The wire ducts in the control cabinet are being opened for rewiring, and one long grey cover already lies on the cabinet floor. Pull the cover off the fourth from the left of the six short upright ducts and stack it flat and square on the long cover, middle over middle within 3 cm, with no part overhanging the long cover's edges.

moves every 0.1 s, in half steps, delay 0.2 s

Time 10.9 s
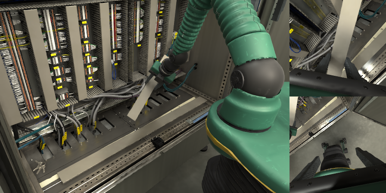C531 R613542460500600500594500534110e660475398 L514631487466580550583550477044e554506423

L503564492470522495500
L503568492472522494500
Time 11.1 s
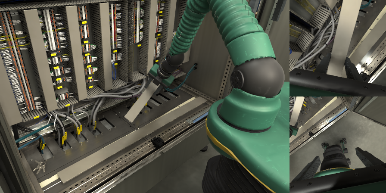C531 R613542460500600500594500534110e660475398 L515638486470585543581546465044e553510426

L503570492471522492500
L502572493470522490500
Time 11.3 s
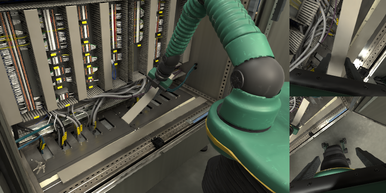C531 R613542460500600500594500534110e660475398 L515646486475591535579539453044e552516429

L502574495471524488500
L502580495475524486500e465592516
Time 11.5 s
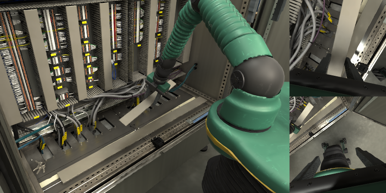C531 R613542460500600500594500534110e660475398 L515654485481595526576531442044e549522432

L504584494477520485500
L504590494479512485500
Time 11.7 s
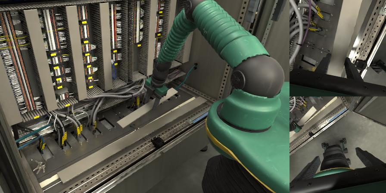C531 R613542460500600500594500534110e660475398 L515662485487598517571521433044e546531434

L503594497483502485500
L502582499492498490500
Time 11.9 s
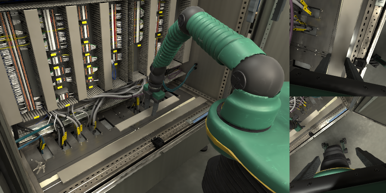C531 R613542460500600500594500534110e660475397 L516671484493599508566511426044e543542435

L500560500
L500528500
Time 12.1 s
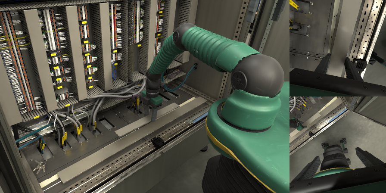C531 R613542460500600500594500534110e660475397 L516682483499600501566501425044e540556435

hold
L501494502
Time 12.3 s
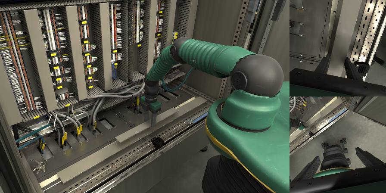C531 R613542460500600500594500534110e660475397 L516690483501600499566499425044e539565434

hold
hold
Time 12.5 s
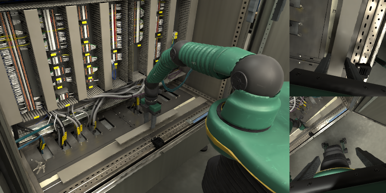C531 R613542460500600500594500534110e660475397 L516691483501600500566499425044e539566434

hold
hold
L500496500
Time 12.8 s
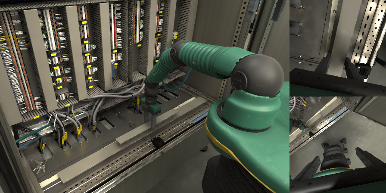C531 R613542460500600500594500534110e660475398 L516691483501600500566500425044e540566434

hold
L500496500
hold
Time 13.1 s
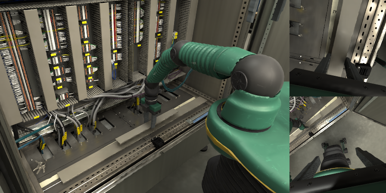C531 R613542460500600500594500534110e660475398 L516691483501600500566500425044e540566434

hold
L500508500
L498520501501500502500
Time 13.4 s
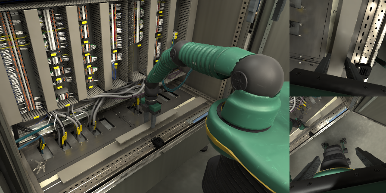C531 R613542460500600500594500534110e660475398 L516691484501600500566500425044e540567434

L497526499
L497520499
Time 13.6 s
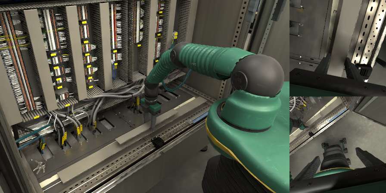C531 R613542460500600500594500534110e660475398 L516691484501600500566500425044e540568433

L499514498
L502510499
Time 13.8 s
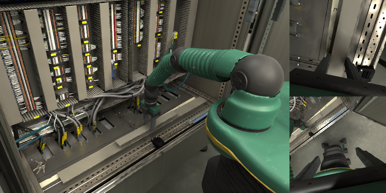C531 R613542460500600500594500534110e660475398 L515695484500600500566500425044e540572433

hold
hold
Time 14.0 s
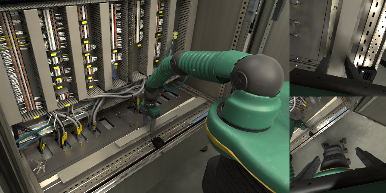C531 R613542460500600500594500534110e660475398 L515697484500600500566500425044e540575432

hold
L501498497500500500510
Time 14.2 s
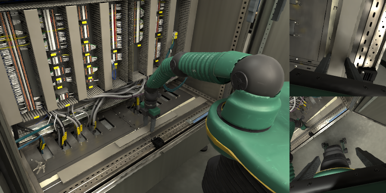C531 R613542460500600500594500534110e660475398 L515697484500600500566500425044e540576431

L499498498500500500507
hold
hold
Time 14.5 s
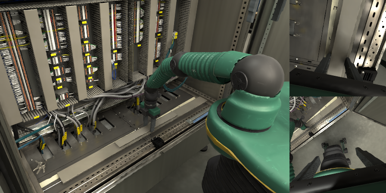C531 R613542460500600500594500534110e660475398 L515697484500600500566500425044e540576431

L502486499
L503462497
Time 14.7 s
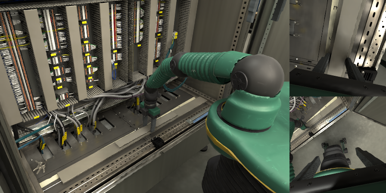C531 R613542460500600500594500534110e660475398 L515697484500600500566500425051e540576431

L505434496500500500513
L508412493
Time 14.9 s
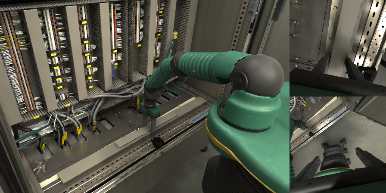C531 R613542460500600500594500534110e660475398 L515697484500600500566500425051e540575432

L512402487500500500512
L516400481
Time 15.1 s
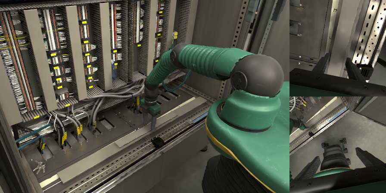C531 R613542460500600500594500534110e660475398 L515693483500600500566500425051e539566434

L519410477
L520426479
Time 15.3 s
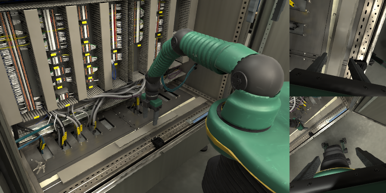C531 R613542460500600500594500534110e660475398 L516683483500600501566501425067e540553435

L515450483
hold
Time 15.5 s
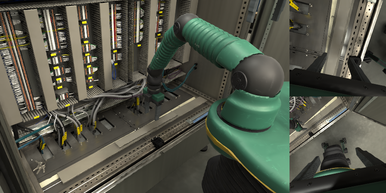C531 R613542460500600500594500534110e660475398 L518671480500600501566501425067e540542434

hold
hold
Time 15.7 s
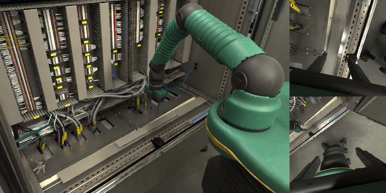C531 R613542460500600500594500534110e660475398 L520665478500600501566501425067e541536434

hold
hold
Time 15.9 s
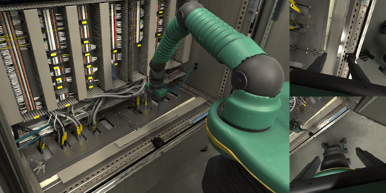C531 R613542460500600500594500534110e660475398 L520665478500600501566500425067e541535434

hold
L502496499
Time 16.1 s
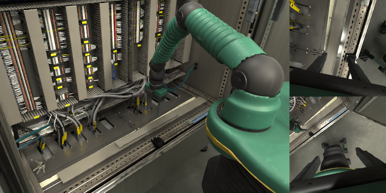C531 R613542460500600500594500534110e660475398 L520665478500600500566500425067e541536434

hold
hold
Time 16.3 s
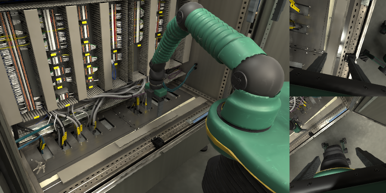C531 R613542460500600500594500534110e660475398 L520665478500600500566500425067e541536434

hold
hold
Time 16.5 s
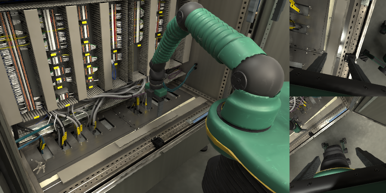C531 R613542460500600500594500534110e660475398 L520665478500600500566500425067e541535434

hold
hold
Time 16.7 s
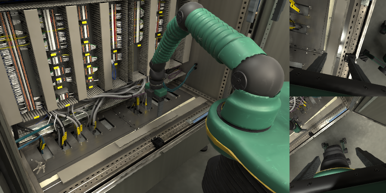C531 R613542460500600500594500534110e660475398 L520665478500600500566500425067e541535434

done
